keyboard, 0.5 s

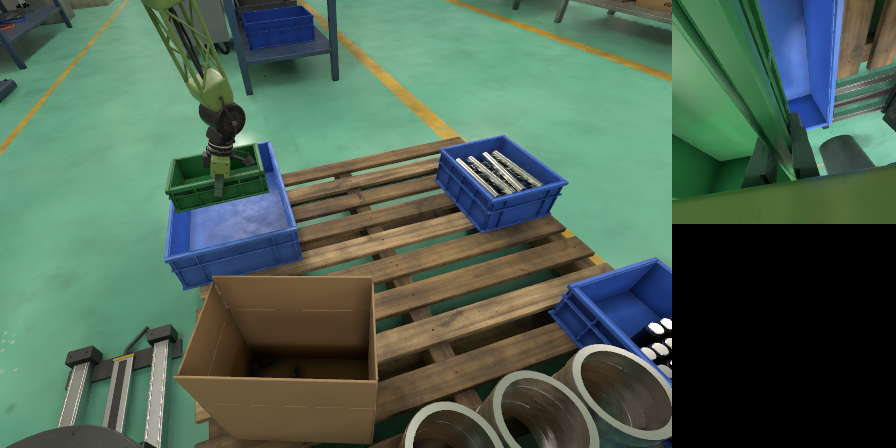R -382 601 762, -29 94 -15, 29 -7 -96, 15. Camera 977, -4 70 72, 100 5 0

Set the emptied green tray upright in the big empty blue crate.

> a1 f115 w2 i3 j1 x15
